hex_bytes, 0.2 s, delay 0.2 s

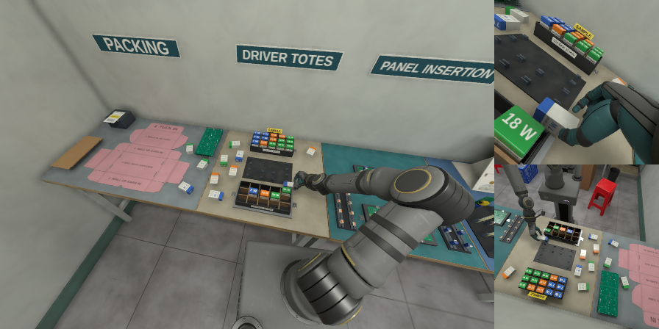R 235 710 447, -25 97 4, 15 0 99, 20, tips 13 17 104, 13 62 105, 5 36 62. Base. Camera 752, 0 78 62, 100 0 0

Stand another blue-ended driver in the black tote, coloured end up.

7FC80180B800800800DA78017ED8038017EF802800800817800800800
